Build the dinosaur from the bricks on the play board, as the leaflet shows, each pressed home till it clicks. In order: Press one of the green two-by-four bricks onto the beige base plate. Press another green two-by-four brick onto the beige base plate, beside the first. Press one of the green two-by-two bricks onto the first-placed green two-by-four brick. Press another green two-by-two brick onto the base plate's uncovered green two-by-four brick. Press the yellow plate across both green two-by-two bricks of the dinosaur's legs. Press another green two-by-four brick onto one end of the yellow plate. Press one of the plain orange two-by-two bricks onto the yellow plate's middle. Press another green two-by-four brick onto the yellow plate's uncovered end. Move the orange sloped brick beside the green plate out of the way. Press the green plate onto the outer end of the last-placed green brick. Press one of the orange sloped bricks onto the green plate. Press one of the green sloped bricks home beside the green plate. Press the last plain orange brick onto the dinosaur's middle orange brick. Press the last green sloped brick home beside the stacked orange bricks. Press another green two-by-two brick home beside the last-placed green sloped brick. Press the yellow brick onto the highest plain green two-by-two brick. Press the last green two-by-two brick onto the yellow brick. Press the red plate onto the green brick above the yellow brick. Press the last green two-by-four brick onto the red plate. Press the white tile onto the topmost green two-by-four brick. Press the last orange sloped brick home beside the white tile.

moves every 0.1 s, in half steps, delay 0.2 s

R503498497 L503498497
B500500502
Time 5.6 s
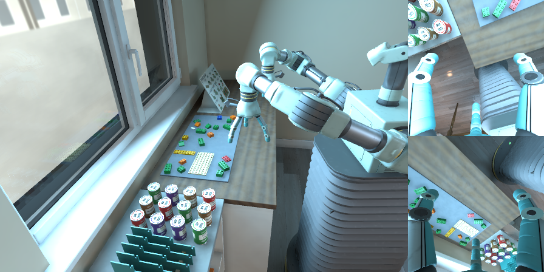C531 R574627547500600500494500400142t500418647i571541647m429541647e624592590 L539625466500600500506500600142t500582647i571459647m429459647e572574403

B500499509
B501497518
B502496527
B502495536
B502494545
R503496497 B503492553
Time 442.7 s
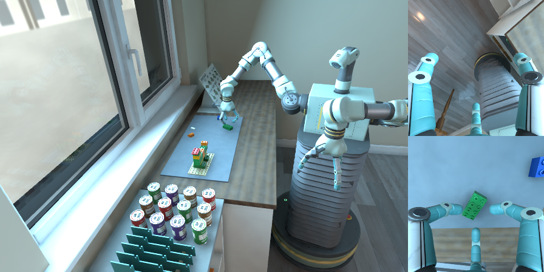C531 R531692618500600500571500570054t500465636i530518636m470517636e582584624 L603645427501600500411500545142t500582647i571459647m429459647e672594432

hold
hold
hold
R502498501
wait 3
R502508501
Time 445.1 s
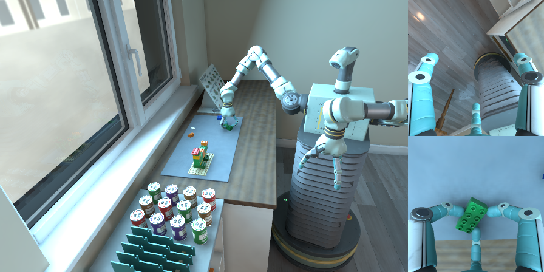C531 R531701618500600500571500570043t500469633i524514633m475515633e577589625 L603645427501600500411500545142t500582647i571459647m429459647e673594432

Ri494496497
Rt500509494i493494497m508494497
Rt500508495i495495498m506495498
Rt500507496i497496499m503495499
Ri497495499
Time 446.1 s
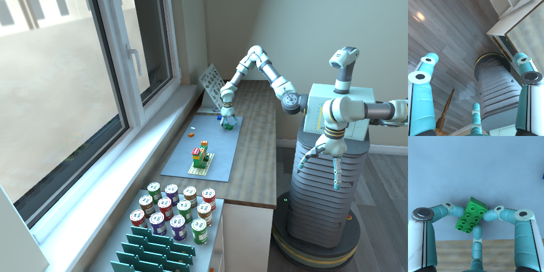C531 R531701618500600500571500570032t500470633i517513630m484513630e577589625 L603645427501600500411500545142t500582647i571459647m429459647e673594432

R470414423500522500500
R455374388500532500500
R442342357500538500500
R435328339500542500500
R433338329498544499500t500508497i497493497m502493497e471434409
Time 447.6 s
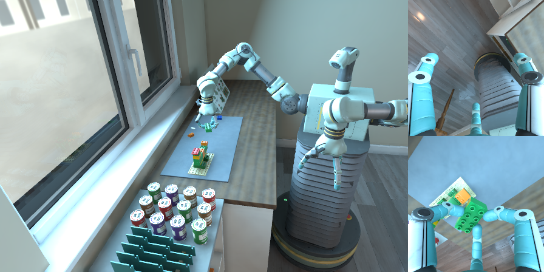C531 R500660543502600502600498508032t500469634i516513630m484512630e551576589 L603645427501600500411500545142t500582647i571459647m429459647e673594432

R434500335497546500500
R441504354499540502500t500507497i498492497m501493497
R454508382499532502500
R471518422499520502500
R483526458
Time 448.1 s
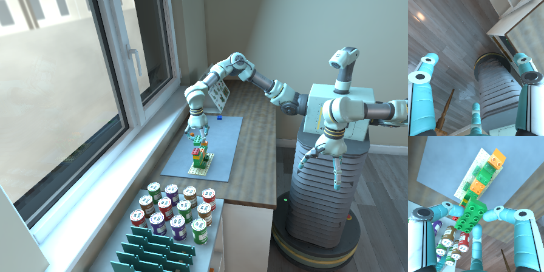C531 R487660513502600501598498479032t500469634i516512630m484512630e538581560 L603645427501600500411500545142t500582647i571459647m429459647e673594432

R494522482
R498514496
hold
hold
hold
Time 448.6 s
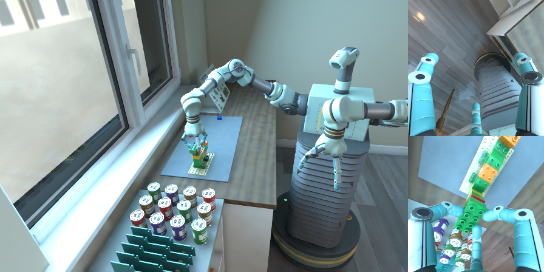C531 R484664505502600501596498473032t500468634i516512630m484511630e535585549 L603645427501600500411500545142t500582647i571459647m429459647e673594432

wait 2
R507500501500500503500
R508502499501498506500
R508504499
R507506501
R504508501
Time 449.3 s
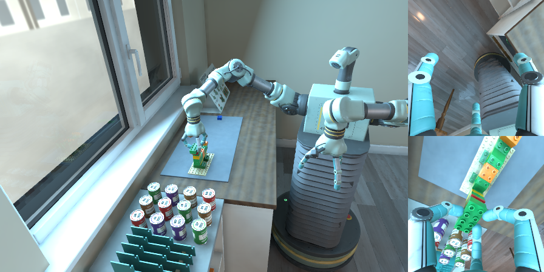C531 R484665505501600501596499473032t500468634i516512630m484511630e535585549 L603645427501600500411500545142t500582647i571459647m429459647e673594432

R504508501
R503506503
R504502501
hold
hold
hold
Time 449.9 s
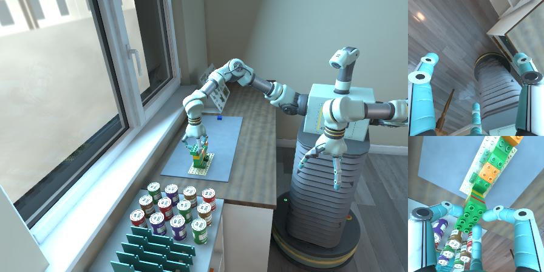C531 R484666505499600501596501474032t500468634i517511630m484511630e535585550 L603645427501600500411500545142t500582647i571459647m429459647e673594432

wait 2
Rt500504499i499496499m500497499
R502498501t500501500i499500500m501500500
Rt500499502i501501500m499501500
Rt500498503i503501500m497501500
Rt500494506i504502500m496502500
Rt500495506i509504503m490504503
Rt500498502i510504504m490504504
Rt500503496m492503504
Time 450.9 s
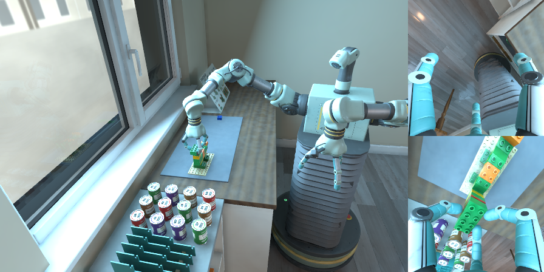C531 R484667504500600501596501474040t500463639i519513630m481513630e535585550 L603645427501600500411500545142t500582647i571459647m429459647e673594432

Rt500505494
R504496501t500503496i502501501m498501501
hold
R504494501
R504484501m499500501
R504474501
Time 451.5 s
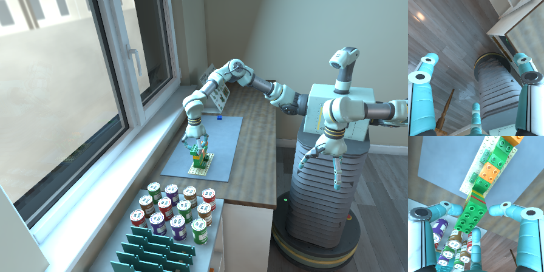C531 R484667505500600501596500473051t500466635i529517634m472517634e535585550 L603645427501600500411500545142t500582647i571459647m429459647e673594432

R504464501
R504462501
R503470503
hold
hold
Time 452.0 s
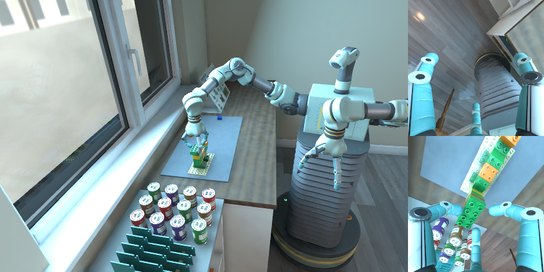C531 R485663505500600501596501473052t500466635i529517635m471517635e536584550 L603645427501600500411500545142t500582647i571459647m429459647e673594432

hold
hold
Rt500505498i497498498m504498497
Rt500506498i496497498
R500496503m504498498
R499496504i496497499m504497499
